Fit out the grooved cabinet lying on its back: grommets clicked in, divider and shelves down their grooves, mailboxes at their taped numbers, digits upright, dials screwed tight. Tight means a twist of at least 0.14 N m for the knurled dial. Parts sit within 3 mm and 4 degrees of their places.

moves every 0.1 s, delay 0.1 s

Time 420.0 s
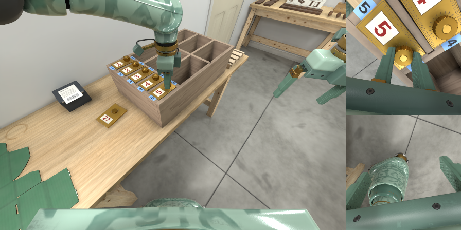C555 R594571314500600500598500480110e634536257 L494583344499600500524500597027e440509301 E500554

L500500499500555500500
L500500499500555500500
L499500500500554500500
L499500500500553499500
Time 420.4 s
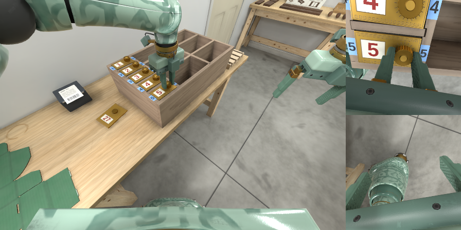C555 R594571314500600500598500480110e634536257 L494583344499600500582500557027e437514303 E500554

L500500499500554499500
L500500499500554500500
L500500499500554500500
L500500499500554499500
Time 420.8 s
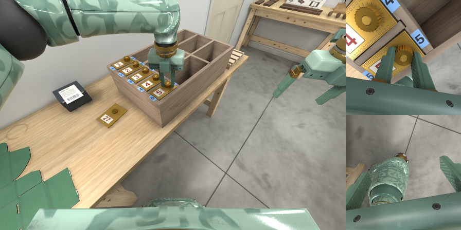C555 R594571314500600500598500480110e634536257 L494583344499600500598501481027e434522305 E500554

L500500499500555499500
L500500499500554499500
L500500499500554499500
L500500499500553499500
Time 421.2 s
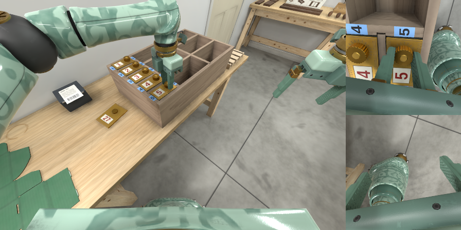C555 R594571314500600500598500480110e634536257 L494583344499600500553500415027e433529306 E500554

L501500499500554499500
L501500498500554499500
L500500498500554499500
L500500498500554500500
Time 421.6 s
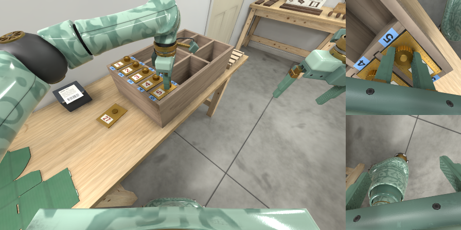C555 R594571314500600500598500480110e634536257 L494583344500600500476500403027e433536306 E500554

L500500498500554500500
L500500498500555499500
L500500498500555499500
L500500497500554500500
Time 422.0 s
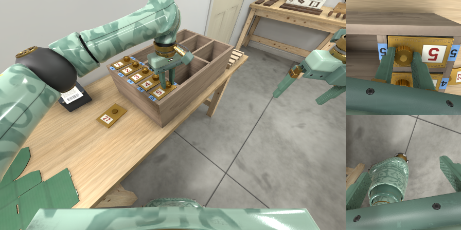C555 R594571314500600500598500480110e634536257 L494583344500600500413500450027e434542306 E500554

L500500497500554499500
L500500497500555499500
L500500497500555499500
L500500497500555499500e503510499
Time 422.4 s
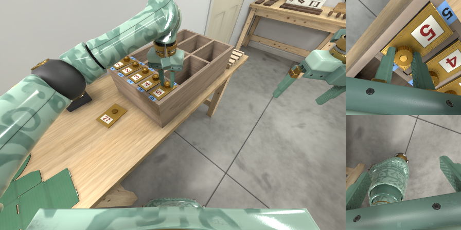C555 R594571314500600500598500480110e634536257 L494583344499600500404499528027e436548305 E500554

L500500497500554499500e500504500
L499500498500555499500e499500500
L499500498500555499500
L500500498500556499504
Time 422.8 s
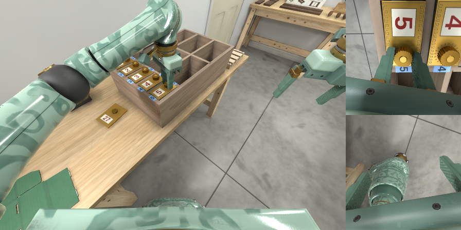C555 R594571314500600500598500480110e634536257 L494583344500600500453500588028e437551305 E500554

L500500498499544500500
L501500498499521500500
hold
hold
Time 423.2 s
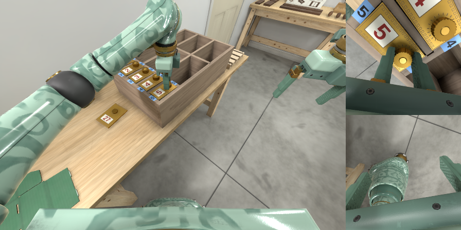C555 R594571314500600500598500480110e634536257 L493583344499600500510500599028e439554305 E500554

hold
hold
L501500497499508500500
L501500497500514500500
L502500497500510499500
